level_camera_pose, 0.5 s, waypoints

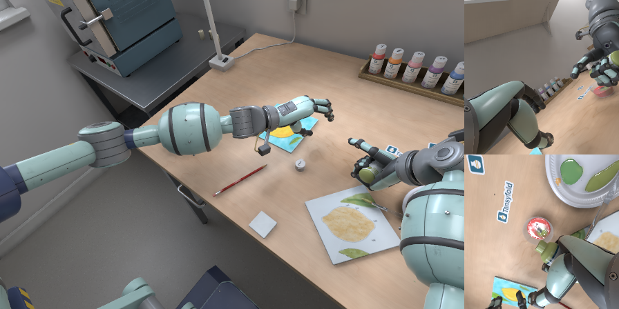R 197 530 367, -56 20 80, 3 97 -23, 12, tips 15 8 124, 20 34 73, 6 34 72, -9 30 67. L 139 524 476, 58 80 18, -76 61 -24, 48, tips 15 -15 124, 24 -78 125, 6 -78 125, -10 -40 66. Camera 1354, -14 78 61, 98 18 0
R549632342444520580503597477012t500500500i500500500m500500500r500500500 L535631369558580518424561476048t500500500i500500500m500500500r500500500

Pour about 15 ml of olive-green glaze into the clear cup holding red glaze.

R549633342443520580503597478014i500502494m501503496r500504494 L535631369558580518424560476049
